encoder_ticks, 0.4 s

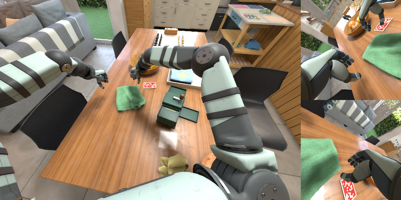R joints 120 9 41 70 28 -17 -35, 652 -69 847, -5 2 -100, 93 36 -4, 37, tips 13 15 104, 18 64 105, 4 64 105, -10 65 102. L joints 117 27 66 79 50 -7 -53, 624 115 885, -3 -3 -100, -93 38 1, 36, tips 13 -15 104, 18 -64 105, 3 -64 105, -10 -64 102. Torso joints 584. Base. Head -15 52. Camera 128 -19 1310, 59 -16 -79, -26 -97 0
3415,2152,2512,2848,2371,1855,1648,37,13,15,104,18,64,105,4,64,105,-10,65,102,3375,2354,2800,2950,2621,1967,1445,36,13,-15,104,18,-64,105,3,-64,105,-10,-64,102,584,0,0,2048,1878,2639

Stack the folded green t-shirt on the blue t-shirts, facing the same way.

3369,2115,2513,2785,2388,1852,1690,37,13,14,104,18,64,105,4,63,105,-10,65,102,3282,2213,2766,2730,2558,1893,1395,37,13,-14,104,18,-64,105,3,-64,105,-10,-64,102,584,0,0,2048,1879,2639
